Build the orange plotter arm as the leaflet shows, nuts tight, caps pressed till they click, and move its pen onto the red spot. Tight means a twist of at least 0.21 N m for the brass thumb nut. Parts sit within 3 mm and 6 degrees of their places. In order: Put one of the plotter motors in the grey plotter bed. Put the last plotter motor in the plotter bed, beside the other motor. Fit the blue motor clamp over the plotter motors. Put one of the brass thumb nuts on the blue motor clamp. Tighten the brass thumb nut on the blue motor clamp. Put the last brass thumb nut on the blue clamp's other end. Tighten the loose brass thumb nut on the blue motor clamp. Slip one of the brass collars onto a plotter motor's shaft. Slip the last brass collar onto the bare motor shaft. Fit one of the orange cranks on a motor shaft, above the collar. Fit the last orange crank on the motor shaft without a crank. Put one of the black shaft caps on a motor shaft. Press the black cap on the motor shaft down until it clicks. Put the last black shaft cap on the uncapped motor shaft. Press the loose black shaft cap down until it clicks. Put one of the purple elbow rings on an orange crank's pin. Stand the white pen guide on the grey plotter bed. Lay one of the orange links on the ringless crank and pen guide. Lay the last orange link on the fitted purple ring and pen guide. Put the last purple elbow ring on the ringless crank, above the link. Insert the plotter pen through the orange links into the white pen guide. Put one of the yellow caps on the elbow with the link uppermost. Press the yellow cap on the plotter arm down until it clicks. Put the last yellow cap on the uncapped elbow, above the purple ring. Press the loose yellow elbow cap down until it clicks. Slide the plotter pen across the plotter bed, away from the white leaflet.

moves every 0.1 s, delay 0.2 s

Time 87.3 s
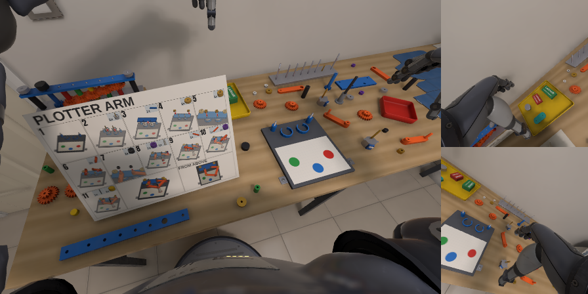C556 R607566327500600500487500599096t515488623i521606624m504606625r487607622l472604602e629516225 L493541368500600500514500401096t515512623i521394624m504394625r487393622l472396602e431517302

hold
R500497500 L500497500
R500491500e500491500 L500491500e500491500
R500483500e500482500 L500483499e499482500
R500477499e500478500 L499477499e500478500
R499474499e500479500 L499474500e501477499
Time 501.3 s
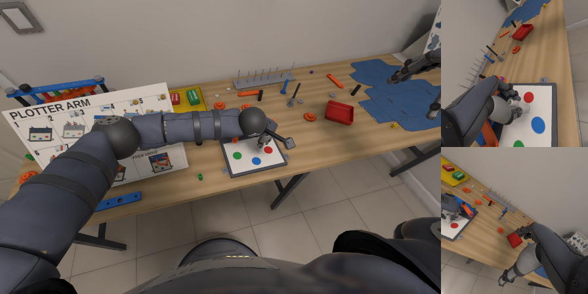C556 R607566327500600500487500599096t515488623i521606624m504606625r487607622l472604602e629518226 L539632341500600501437500422012t515469624i523442625m506441625r490457556l478458551e444576305

Lt500503500i499497500m500497500
Lt500504500i500496500m500496500
Lt500507500i500490500m500492500r500502504l500502503
Lt500504500r500501503l500501503
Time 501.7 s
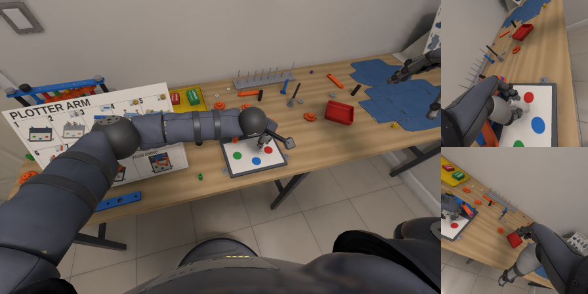C556 R607566327500600500487500599096t515488623i521606624m504606625r487607622l472604602e629518226 L539632341500600501437500422017t515471624i523440625m506438626r490457556l478458551e444576305

Li500494500r500502507l501502506
Lr500500504l501501503
Lr500500504l501502503
L499498500r500500502l501501503
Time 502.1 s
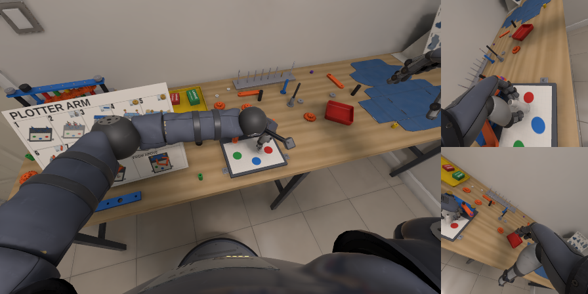C556 R607566327500600500487500599096t515488623i521606624m504606625r487607622l472604602e629518226 L539632341500600501437500422031t515477624i523431625m506431626r490458559l478459553e444576305

L499495500r500500502
L500488500r500500502l500500502
L500482500r500501501
L500477500r500501501
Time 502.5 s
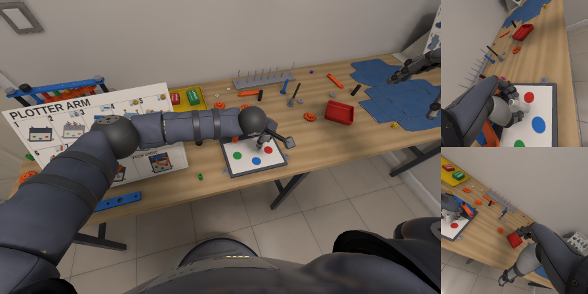C556 R607566327500600500487500599096t515488623i521606624m504606625r487607622l472604602e629518226 L538631341500600501437500422031t515477624i523430625m506430626r490459564l479461558e444576305

L500477499
L500481500
L500488500499500500500
L500494500
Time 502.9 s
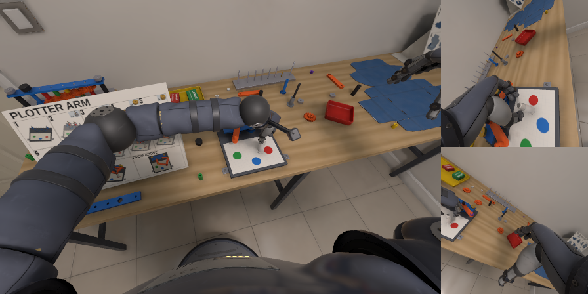C556 R607566327500600500487500599096t515488623i521606624m504606625r487607622l472604602e629518226 L539622341500600501437501422031t515477624i523430625m506430626r490460566l479461559e443571307

hold
hold
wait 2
L494497499500499500500t500503500i501497500m500496500
L485494497500497500500
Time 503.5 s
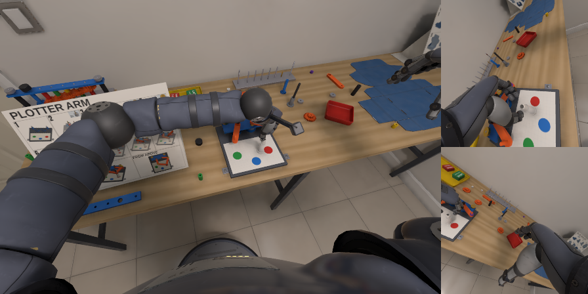C556 R607566327500600500487500599096t515488623i521606624m504606625r487607622l472604602e629518226 L539618341500600500437500422031t515477624i523430625m506430626r490460566l479461559e443569307

L471492495500494500500e473502498
L458492492500491500500i500499500
L448493490500488500500
L444494488500487500500
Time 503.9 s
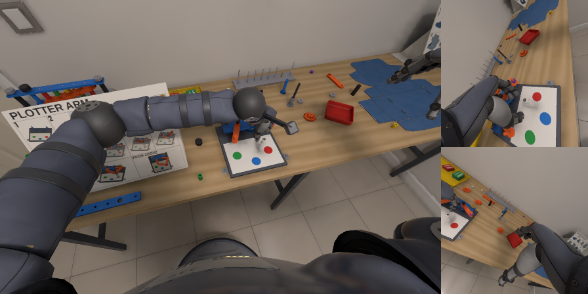C556 R607566327500600500487500599096t515488623i521606624m504606625r487607622l472604602e629518226 L534617340500600500440500420037t515479624i524427626m506427626r490460566l479461559e437569307

L443495488500487500500
L445495489499487501500
L453497491499489501500
L463500492499492500500
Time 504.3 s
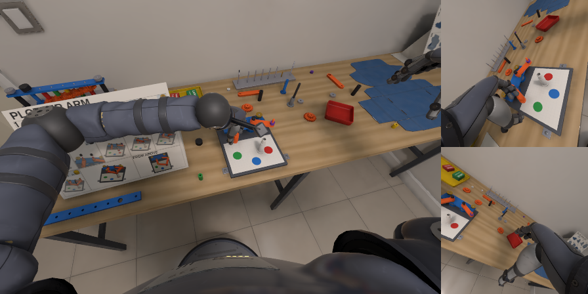C556 R607566327500600500487500599096t515488623i521606624m504606625r487607622l472604602e629518226 L508613335501600501458501409038t515479624i524427626m506427626r490460566l479461559e416568303

L478503495499495500500e483504490
L491504498500498501500
hold
hold
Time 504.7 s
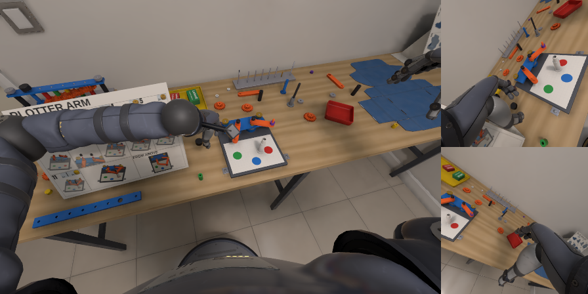C556 R607566327500600500487500599096t515488623i521606624m504606625r487607622l472604602e629518226 L492613332501600500470501405038t515479624i524427626m506426626r490460566l479461559e403568297

hold
hold
hold
B500500496
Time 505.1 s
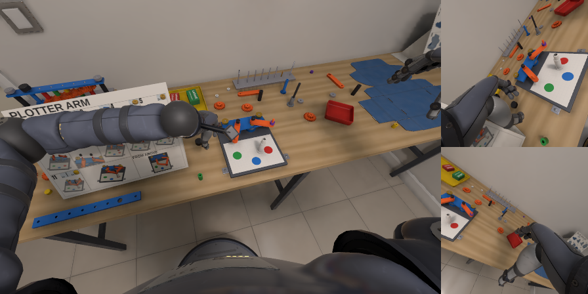C556 R607566327500600500487500599096t515488623i521606624m504606625r487607622l472604602e629518226 L491613332500600500470500405038t515479624i524427626m506426626r490460566l479461559e403568297

B500500489
B500500481
B500500473
R501500499 L501500500 B500500466
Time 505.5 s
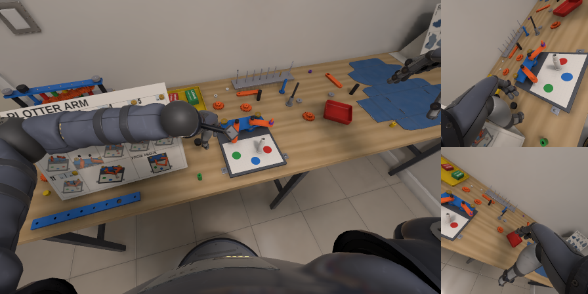C556 R607566327500600500487500599096t515488623i521606624m504606625r487607622l472604602e629518225 L491613332500600500470500405038t515479624i524427626m506426626r490460566l479461559e404568297

B500500459
B500500452
R501500499 B500500446
B500500441
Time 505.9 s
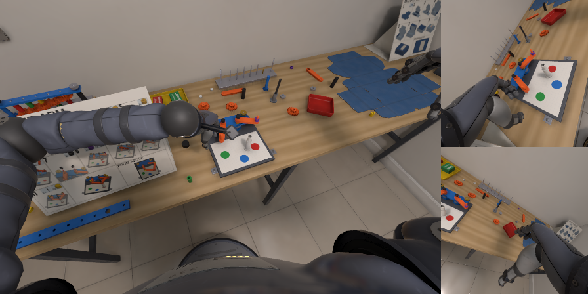C556 R607566327500600500487500599096t515488623i521606624m504606625r487607622l472604602e629518223 L491613332500600500470500405038t515479624i524427626m506426626r490460566l479461559e405568298

L501499500 B500500436
B500500431
B500500427
R500499499 B500500425
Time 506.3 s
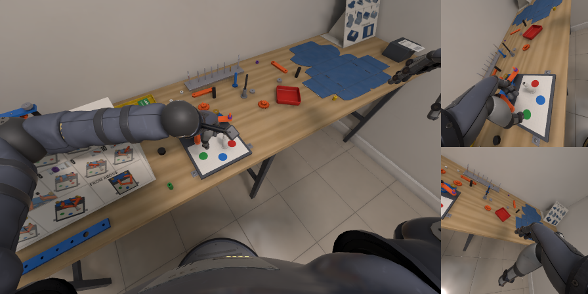C556 R607566327500600500487500599096t515488623i521606624m504606625r487607622l472604602e629518222 L491614332500600500470500405038t515479624i524427626m506426626r490460566l479461559e405568299

B500500422
B500500420
L500500499 B500500419
B500500419
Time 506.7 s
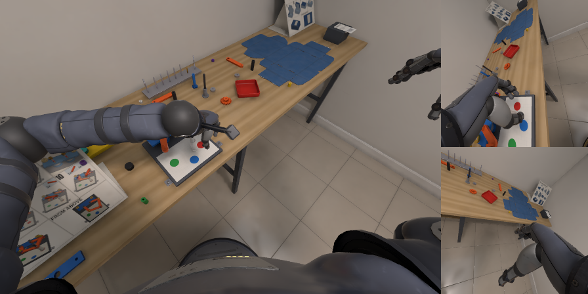C556 R607566327500600500487500599096t515488623i521606624m504606625r487607622l472604602e629518225 L492613332500600500470500405038t515479624i524427626m506426626r490460566l479461559e403568297

B500500419
B500500420
B500500422
B500500425
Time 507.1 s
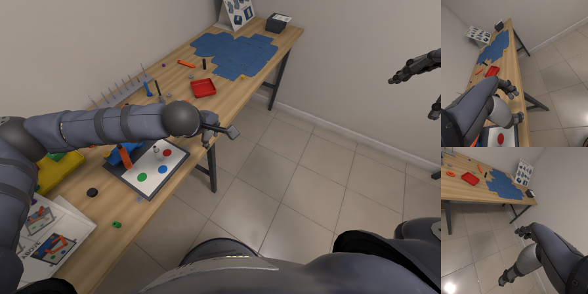C556 R607566327500600500487500599096t515488623i521606624m504606625r487607622l472604602e629518225 L492613332500600500470500405038t515479624i524427626m506426626r490460566l479461559e403568297

B500500428
B500500432
B500500437
L499500500 B500500442
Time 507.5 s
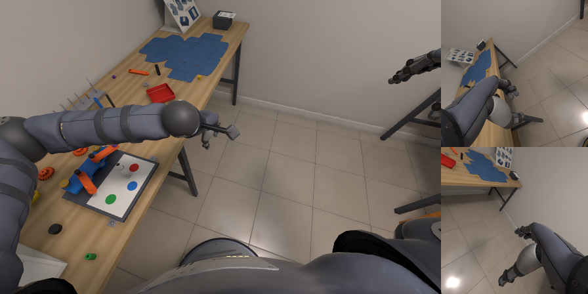C556 R607566327500600500487500599096t515488623i521606624m504606625r487607622l472604602e629518222 L492613332500600500470500405038t515479624i524427626m506426626r490460566l479461559e406568300

R499500500 B500500448
B500500455
B500500462
R499500501 L499500500 B500500468
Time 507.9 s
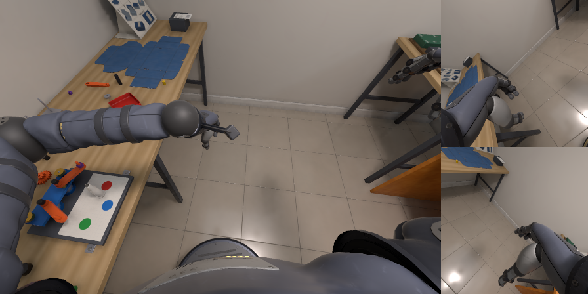C556 R607566327500600500487500599096t515488623i521606624m504606625r487607622l472604602e629518225 L491613332500600500470500405038t515479624i524427626m506426626r490460566l479461559e403568297

B500500475
B500500483
R499500501 L499500500 B500500491
B502500498
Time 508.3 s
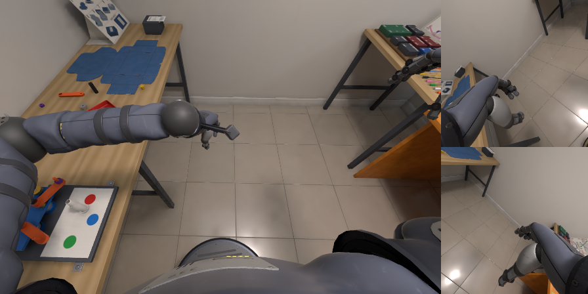C556 R607566327500600500487500599096t515488623i521606624m504606625r487607622l472604602e629518225 L491613332500600500470500405038t515479624i524427626m506426626r490460566l479461559e403568297

R499499500 B507500500
B515500501
B524500501
B532500500
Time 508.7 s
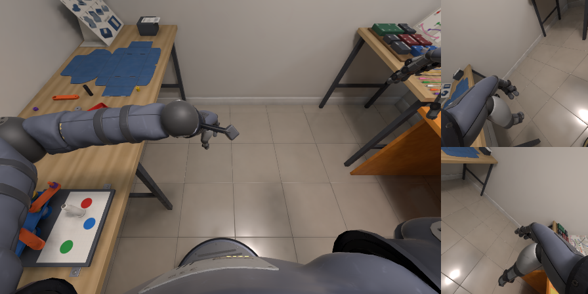C556 R607566328500600500487500599096t515488623i521606624m504606625r487607622l472604602e629518226 L491613332500600501470501405038t515479624i524427626m506426626r490460566l479461559e403568297

B540500500
B547500500
L499500501 B553500500
B558500500
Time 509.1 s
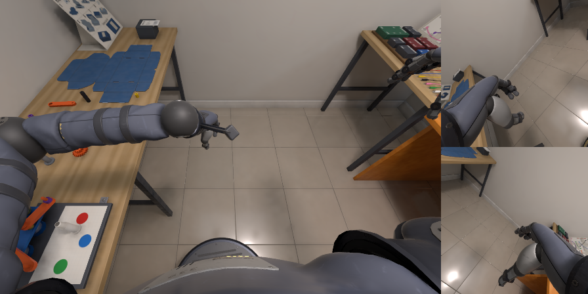C556 R607566328500600500487500599096t515488623i521606624m504606625r487607622l472604602e629518226 L491613332500600501470501405038t515479624i524427626m506426626r490460566l479461559e403568297

B562500500
B565500500
B567500500
B568500500
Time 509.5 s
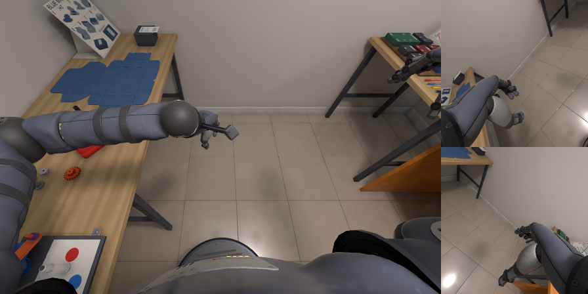C556 R607566327500600500487500599096t515488623i521606624m504606625r487607622l472604602e629518226 L491613332500600501470500405038t515479624i524427626m506426626r490460566l479461559e403568297

B568500500
B567500500
B565500500
B561500500
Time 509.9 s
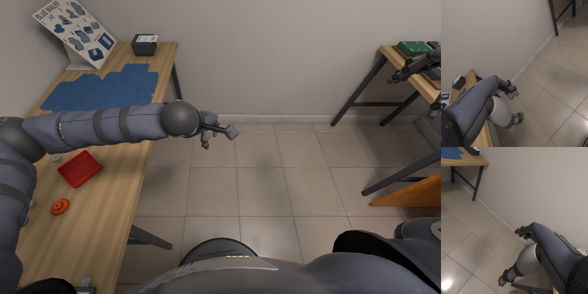C556 R607566327500600500487500599096t515488623i521606624m504606625r487607622l472604602e629518229 L491613332500600500470500405038t515479624i524427626m506426626r490460566l479461559e402568300

B557500500
B552500500
B546500500
B538500500
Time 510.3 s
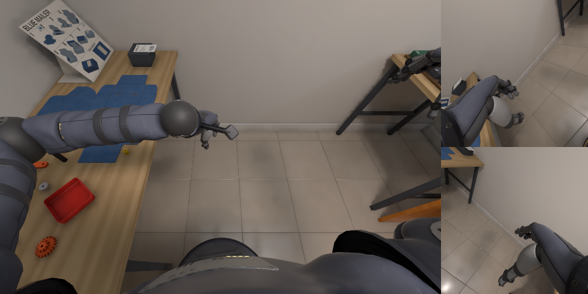C556 R607566327500600500487500599096t515488623i521606624m504606625r487607622l472604602e629518228 L491614332500600500470500405038t515479624i524427626m506426626r490460566l479461559e403568299

B531500500
R500499497 B523500500
B514500500
B506500500
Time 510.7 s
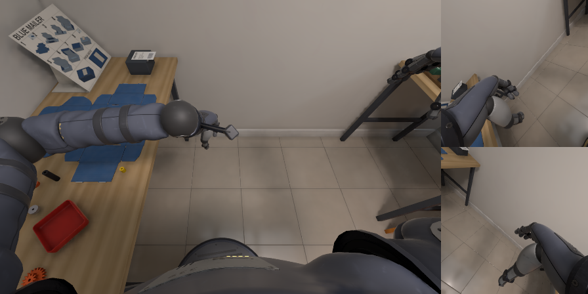C556 R607566327500600500487500599096t515488623i521606624m504606625r487607622l472604602e629518225 L491614332500600500470500405038t515479624i524427626m506426626r490460566l479461559e403568296

B501500503
B500500509
B500500517
B500500524
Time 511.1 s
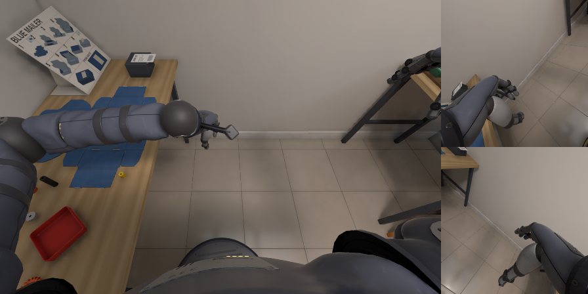C556 R607566327500600500487500599096t515488623i521606624m504606625r487607622l472604602e629518225 L491614332500600500470500405038t515479624i524427626m506426626r490460566l479461559e403568296

R498500502 B500500531
L499500500 B500500538
B499500544
B499500549
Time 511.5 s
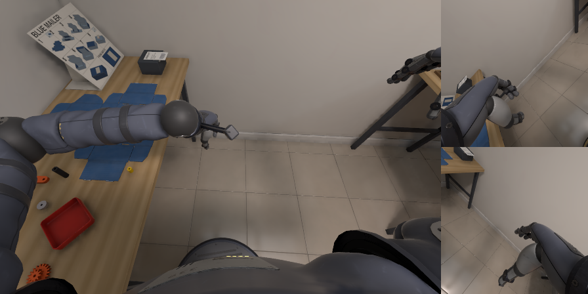C556 R607566327500600500487500599096t515488623i521606624m504606625r487607622l472604602e629518226 L491613332500600500470500405038t515479624i524427626m506426626r490460566l479461559e403568296

R499500500 L499500499 B500500555
B501500560
B500500565
B500500569
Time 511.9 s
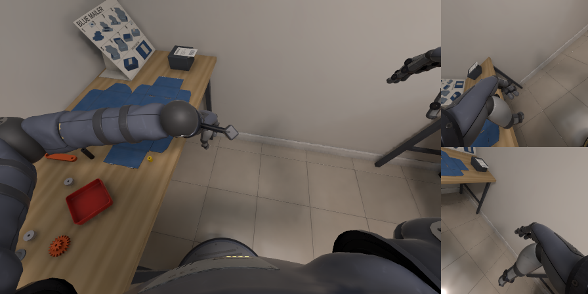C556 R607566328500600500487500599096t515488623i521606624m504606625r487607622l472604602e629518229 L491613332500600500470500405038t515479624i524427626m506426626r490460566l479461559e401568295

L499499499500499500500 B500500572
R499499500 B500500575
L500500500 B500500578
B500500580
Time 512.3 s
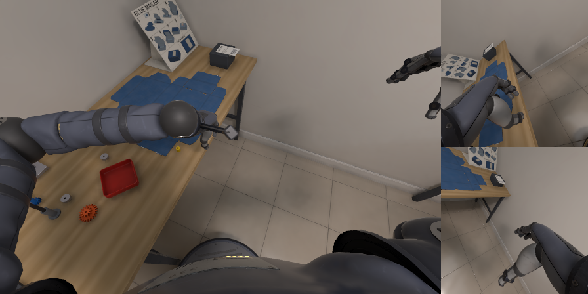C556 R607566328500600500487500599096t515488623i521606624m504606625r487607622l472604602e629518226 L491613332500600500471500404038t515479624i524427626m506426626r490460566l479461559e403568297

B500500582
B500500582
B500500582
B500500582
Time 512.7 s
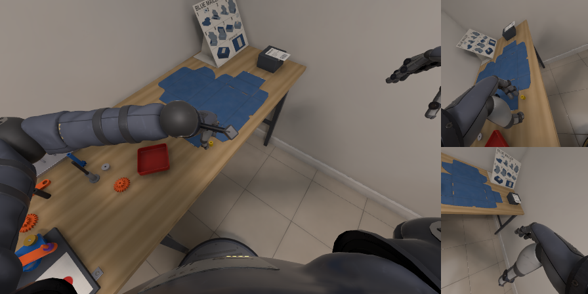C556 R607566328500600500487500599096t515488623i521606624m504606625r487607622l472604602e629518226 L491613332500600500471500404038t515479624i524427626m506426626r490460566l479461559e403568296

B500500581
B500500579
B500500576
B500500573
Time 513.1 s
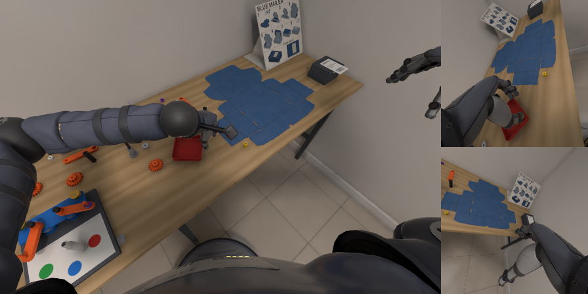C556 R607566328500600500487500599096t515488623i521606624m504606625r487607622l472604602e629518230 L491613332500600500471500404038t515479624i524427626m506426626r490460566l479461559e400568293

B500500569
B500500565
B500500561
R501500499 B500500556
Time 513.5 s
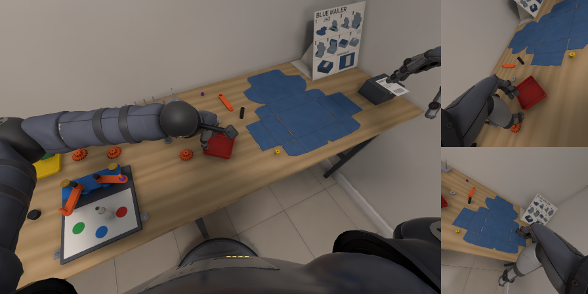C556 R607566328500600500487500599096t515488623i521606624m504606625r487607622l472604602e629518226 L491613332500600500471500404038t515479624i524427626m506426626r490460566l479461559e403568296

B500500550
B500500544
L501500500 B500500538
B500500531
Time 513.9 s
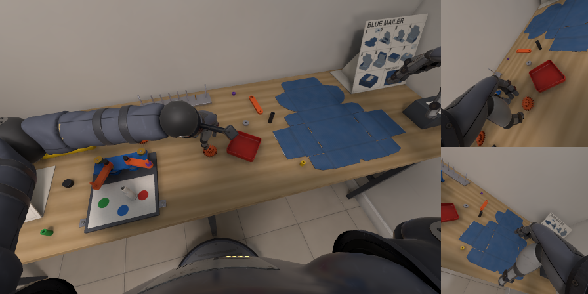C556 R607566328500600500487500599096t515488623i521606624m504606625r487607622l472604602e629518226 L491614332500600500471500404038t515479624i524427626m506426626r490460566l479461559e403568296

B500500524
R501500499 B500500518
R501500498 L501499500500501500500 B500500511
hold
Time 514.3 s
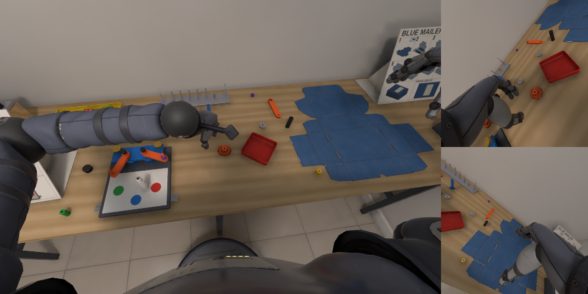C556 R607566328500600500487500599096t515488623i521606624m504606625r487607622l472604602e629518227 L491614332500600500471500404038t515479624i524427626m506426626r490460566l479461559e402568296

hold
L500500501 B500500500
L496499505500499500500
L490499511500498500500
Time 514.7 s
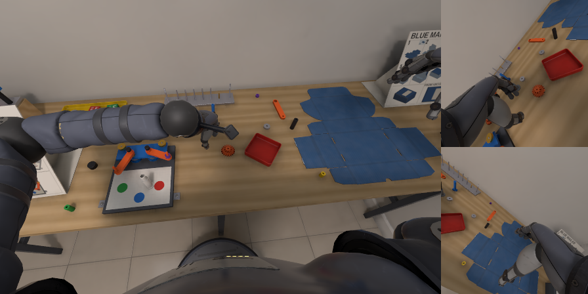C556 R607566327500600500487500599096t515488623i521606624m504606625r487607622l472604602e629518226 L491613332500600500470500405038t515479624i524427626m506426626r490460566l479461559e403568297

L480503522500496500500
L471508533500494500500
L466512541500493500500
L463515544500493500500
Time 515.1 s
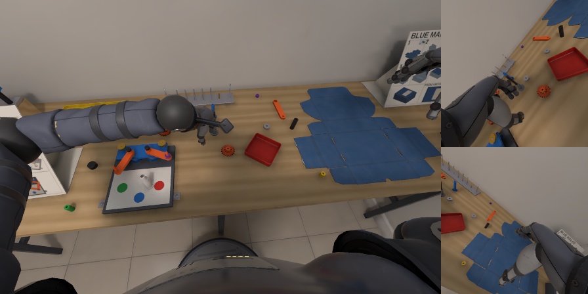C556 R607566327500600500487500599096t515488623i521606624m504606625r487607622l472604602e629518226 L488613336500600500472500404038t515479624i524427626m506427626r490460566l479461559e400568295

L462515545500492500500
L461515546500492500500
L462515546501492500500
L462515546501492500500
